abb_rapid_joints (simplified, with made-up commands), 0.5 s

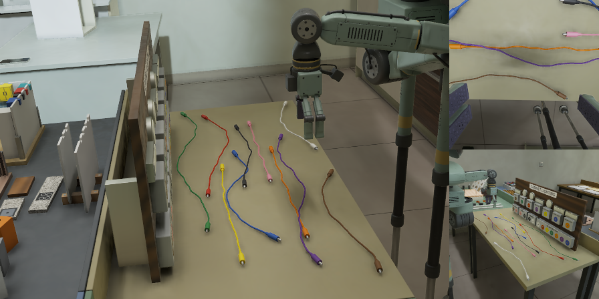R joints -103 110 73 109 -114 -99 -11, 535 300 190, 0 0 -100, 0 -100 0, 120. Torso joints 618. Base. Camera 837 1567 723, -7 -91 -41, -99 11 -7
MoveAbsJ [-103.3,109.7,73.0,109.2,-114.4,-98.5,-10.8], v10, fine, tool0;
g_MoveTo 119.9;
Set_torso [618.2];
Set_base [0.0,0.0,0.0];

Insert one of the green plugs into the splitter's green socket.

MoveAbsJ [-93.9,108.8,71.4,111.4,-112.5,-99.4,-22.0], v150, fine, tool0;
Set_base [-0.1,0.0,0.0];
